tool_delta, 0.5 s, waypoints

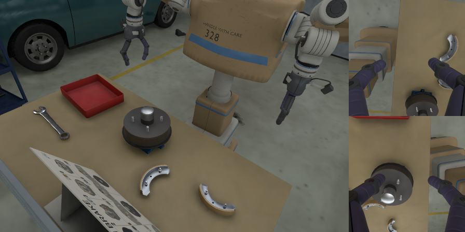R -124 445 862, 0 100 0, 72 -1 70, 68, tips 0 -43 146, 0 42 147. L 382 432 549, 0 100 0, -48 0 -88, 67, tips 0 42 146, 0 -42 147. Base. Camera 744, 5 65 76, 100 -8 0

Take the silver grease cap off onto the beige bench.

R368444550500500566501t500500500i500500500 L502501501500500500501t500500500i500500500 B500500500
